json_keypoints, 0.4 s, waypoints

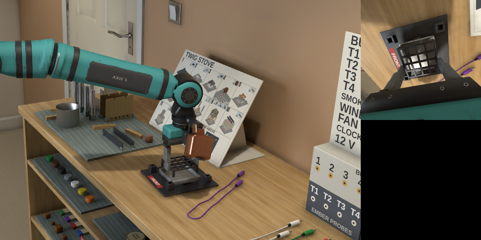R 560 -377 60, 0 0 -100, 90 -43 0, 81. Base. Camera -669 -1296 795, 74 56 -36, 62 -79 4
{"arm": {"points": [560.4, -376.8, 179.7, 514.6, -355.0, 59.8, 605.9, -398.4, 59.6]}, "base": [0.0, 0.0, 0.000]}

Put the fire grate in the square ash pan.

{"arm": {"points": [562.1, -376.7, 171.4, 521.3, -357.3, 51.5, 602.7, -396.0, 51.4]}, "base": [0.2, 0.0, 0.000]}
